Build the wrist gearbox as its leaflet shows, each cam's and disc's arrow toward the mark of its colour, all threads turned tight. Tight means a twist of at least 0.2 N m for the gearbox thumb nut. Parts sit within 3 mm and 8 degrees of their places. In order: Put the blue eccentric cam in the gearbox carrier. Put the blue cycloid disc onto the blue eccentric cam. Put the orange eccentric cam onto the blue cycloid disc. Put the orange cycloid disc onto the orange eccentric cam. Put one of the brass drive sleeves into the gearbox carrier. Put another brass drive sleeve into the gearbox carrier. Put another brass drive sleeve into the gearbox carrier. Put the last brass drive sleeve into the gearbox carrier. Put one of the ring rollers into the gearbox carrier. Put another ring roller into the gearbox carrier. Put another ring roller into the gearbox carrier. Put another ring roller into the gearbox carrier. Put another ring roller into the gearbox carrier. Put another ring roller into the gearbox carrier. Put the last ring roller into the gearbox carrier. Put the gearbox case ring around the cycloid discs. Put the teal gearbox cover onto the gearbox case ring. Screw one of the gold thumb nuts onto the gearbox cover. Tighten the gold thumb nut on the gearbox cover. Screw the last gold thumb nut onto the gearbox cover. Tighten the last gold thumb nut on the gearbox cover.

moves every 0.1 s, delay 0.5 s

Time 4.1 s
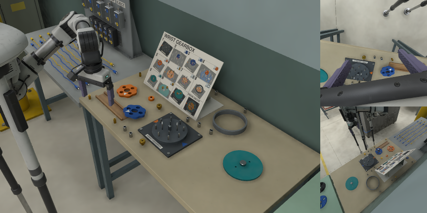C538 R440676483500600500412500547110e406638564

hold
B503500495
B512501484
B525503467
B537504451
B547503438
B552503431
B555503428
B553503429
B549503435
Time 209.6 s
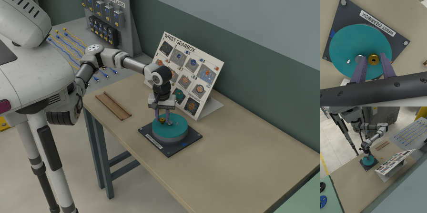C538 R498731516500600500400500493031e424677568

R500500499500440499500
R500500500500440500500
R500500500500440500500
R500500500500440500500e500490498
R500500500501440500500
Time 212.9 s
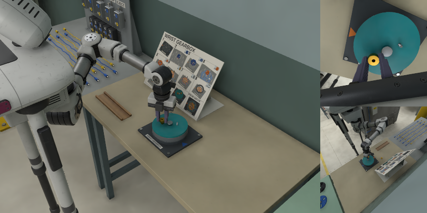C538 R498731516500600500581500441024e423665566

R500499500500560501500
R500499501500560501500
R500499501500560500500
R500499501500560500500
R500499500500560500500
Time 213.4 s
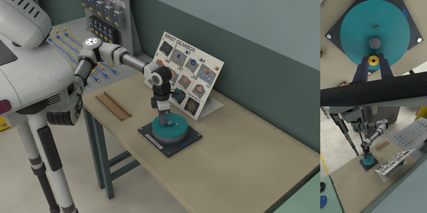C538 R498731516500600500500500400024e423672568

R500499500500561500500
R500499500500561500500
R500499501500560500500
R500499501500560501500
R500499501500560501500
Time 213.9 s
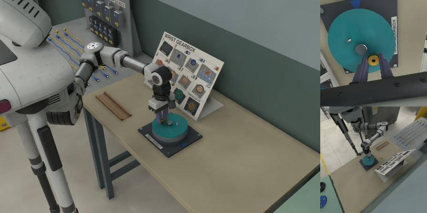C538 R498731516500600500414500449024e424676568

R500499501500560500500e501509500
R500499501500560500500
R500499501500560500500
R500499501500560500500
R500499501500556500510
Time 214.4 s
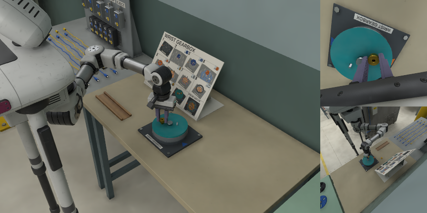C538 R498731516500600500413500550024e424680568

R500499501500537500507
R500499501500516500500
hold
hold
hold
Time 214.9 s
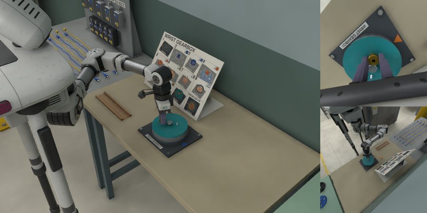C538 R498731516500600500499500600024e425683568

hold
hold
R499500500500476500500
R499500500500453500500
R500500500500441500500e501496499
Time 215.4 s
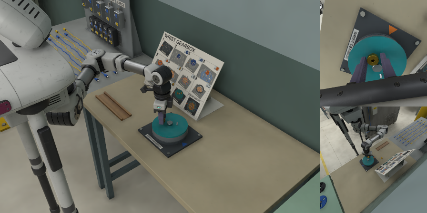C538 R498731516500600500522500598031e425684568

R500500500500441500500
R500500500500440500500
R500500500500440500500
R500500499500440500500e500495500
R500500500500440500500
R500500500500440500500
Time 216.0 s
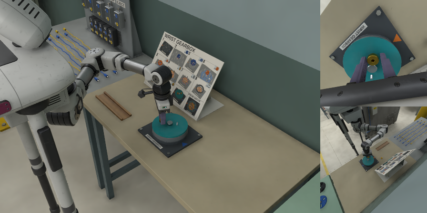C538 R498731516500600500462500592031e424682568

R500500500500440500500
R500500500500440500500
R500500500500439500500
R500500500500439500500e499492499
R500500500500440500500
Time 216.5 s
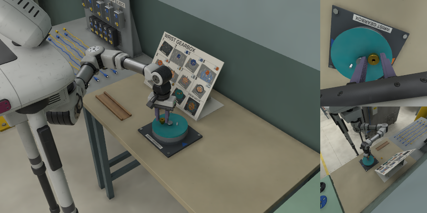C538 R498731516500600500401500514031e424678568

R500500500500440500500
R500499500500440500500e499491499
R500500500500440500500
R500500500501440500500
R500500499501440500500
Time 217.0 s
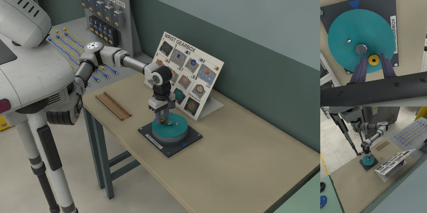C538 R498731516499600500439499421031e424674568

R500500499500440500500e499490498
R500500500500440500500
R500500501500440500500
R500499500501440500500
R500500499500440500500e499487497
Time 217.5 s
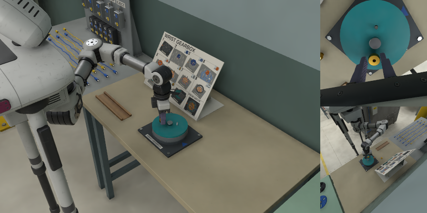C538 R498731516499600500538500407031e423668567

R500500499500440500500
R500500500500444500500
R500500500500463500500
hold
R500500500500497500500
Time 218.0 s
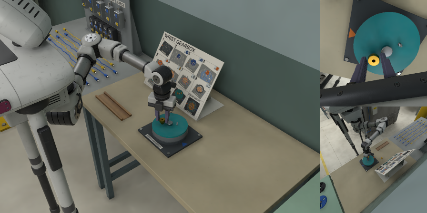C538 R498731516499600500599501486031e423661565

R500500500500500500469
Re500503501
hold
hold
hold
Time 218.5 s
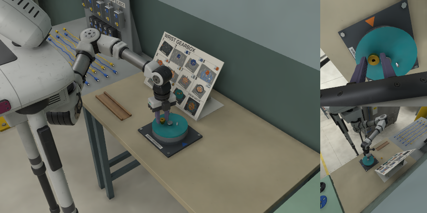C538 R498731516500600500587500548031e423657564

hold
R500500500500523500500
R500500500500547500500
R500500500500560500500
R500500500500560500500
R500500500500560500500
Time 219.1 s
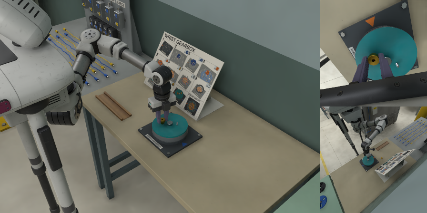C538 R498731516500600500588500548024e423658565

R500500500500560500500
R500500500500560500500e500516504
R500500501500560500500
R500500501500560500500
R500500501500560500500
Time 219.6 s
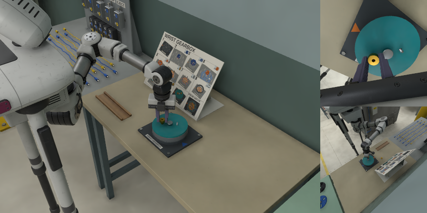C538 R498731516500600500591500459024e423664566

R500500500499560500500
R500500500500560500500
R500500500500560500500
R500500501500560501500
R500500501500560501500
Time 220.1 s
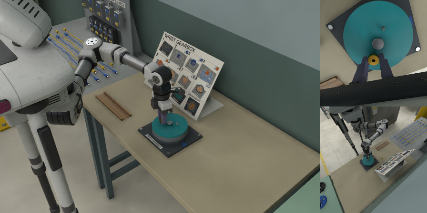C538 R498731516500600500510500401024e423670567

R500500501500560500500e501513501
R500500501500560500500
R500500501500560501500
R500500501500560501500
R500500501500560500500
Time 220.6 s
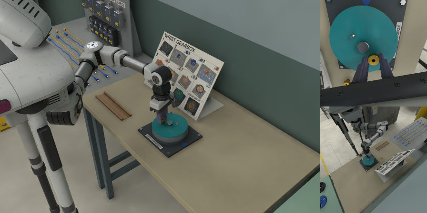C538 R498731516500600500426500433024e424675568

R500500501500560500500
R500500501500560501500
R500499501500560500500
R500499501500560500500
R500499501500560500500
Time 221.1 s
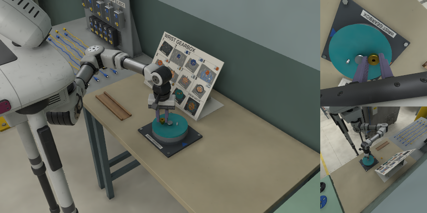C538 R498731516500600500408500540024e424680568

R500499501500557500510
R500499501500537500506
R500499501500515500500
hold
R500500501500500500500
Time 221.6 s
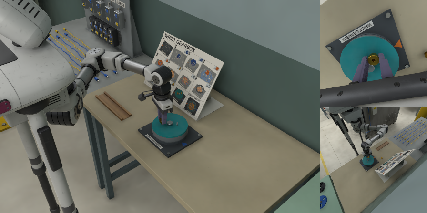C538 R498731516500600500478500598024e425683568

hold
hold
hold
R500500500500477500500e500500500
R500500500500453500500
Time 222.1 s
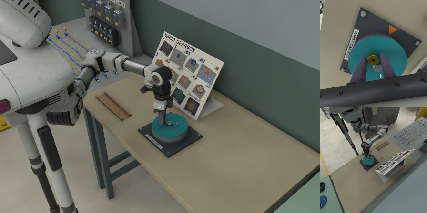C538 R498731516500600500521500598030e425683568

R500499500500441500500
R499499500500440500500e499496500
R500500499500440500500
R500501499500440500500
R500500500500440500500
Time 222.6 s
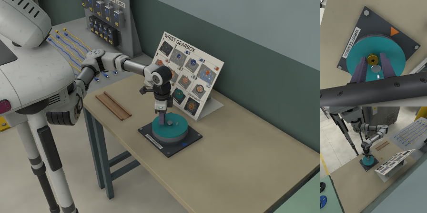C538 R498731516500600500492500600030e425683568

R500499500500440500500
R500499500500440500500
R500500500500440500500e499495500
R500500500500440500500
R500500500500440500500
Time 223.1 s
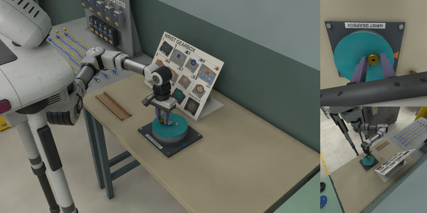C538 R498731516500600500410500543030e424680568

R500500500500440500500
R500500500500440500500
R500500500500440500500
R500500500501440500500e500493499
R500500500501440500500
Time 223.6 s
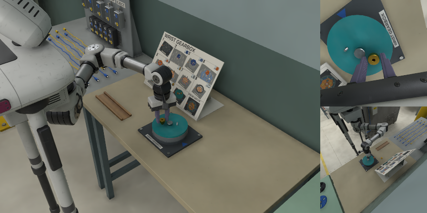C538 R498731516499600500424499436030e424676568

R500500500500440500500
R500500500500440499500
R500500499500440500500
R500500499500440500500
R500500500500440500500e498488498
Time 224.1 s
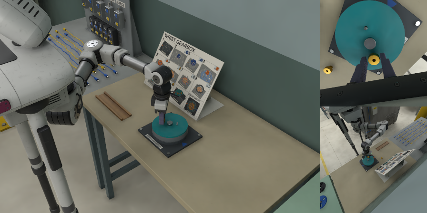C538 R498731516499600500507500400030e424671568

R499500500500440500500
R500500500500440500500
R500500500501440500500e500486496
R500500500500443500500
R500500499500463500500
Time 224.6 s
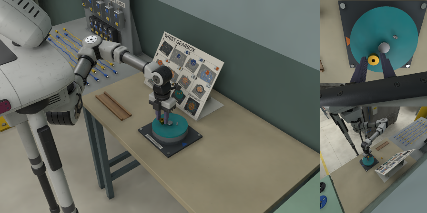C538 R498731516500600500590500456030e423665566

R500499500500484500500
hold
R500500500500500500469
hold
hold
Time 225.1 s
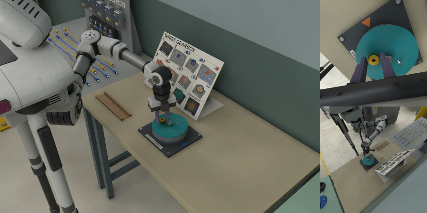C538 R498731516500600500589500546030e422658565

hold
R500500500
hold
hold
hold
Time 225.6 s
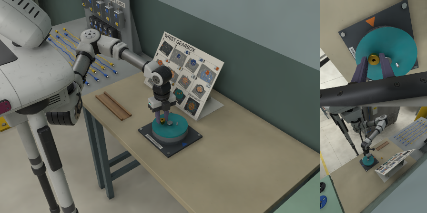C538 R498731516500600500587500548024e422658565

R500500500500524500500
R500500500500547500500
R500500500500559500500
R500500500500559500500
R500500500500560500500e501517504
R500500500500560501500
R500500500500560501500
R500500500500560500500
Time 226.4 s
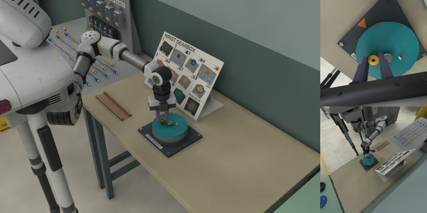C538 R498731516500600500600500499024e423662566

R500500501500560500500
R500500501500560500500
R500500501500560500500
R500500500500560500500
R500500500500560500500
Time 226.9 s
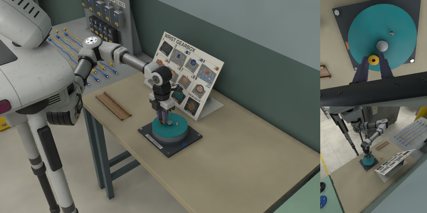C538 R498731516500600500541500409024e423669567

R500500501500561500500
R500500501500561500500
R500500501500560500500e501512501
R500500501500560500500
R500500501500560500500
